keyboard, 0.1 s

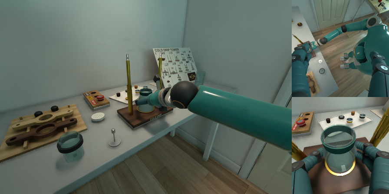R 3 225 470, -41 45 79, 89 -1 46, 63, tips 0 -42 145, 12 38 146, -12 38 147. L -125 -330 164, 69 72 -6, 9 -17 -98, 126, tips 0 75 145, 12 -74 147, -12 -74 147. Base. Head -9 24. Camera 1051, 0 41 91, 100 0 0

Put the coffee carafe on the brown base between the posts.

R> f1 x15
